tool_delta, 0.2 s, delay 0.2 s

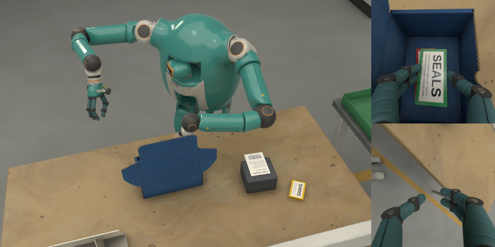R -450 1203 1332, 1 90 -43, -48 -37 -80, 29, tips 0 -24 145, 12 22 146, -12 22 147. L -141 1270 1076, -44 88 -16, -23 7 97, 50, tips 0 34 145, 12 -31 146, -12 -36 147. Base. Camera 2180, -4 69 72, 100 5 0

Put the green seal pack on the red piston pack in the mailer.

R500500500500500500501t500500500i500500500m500500500 L493499513500500500499t500501500i500499500m500499500 B500500500
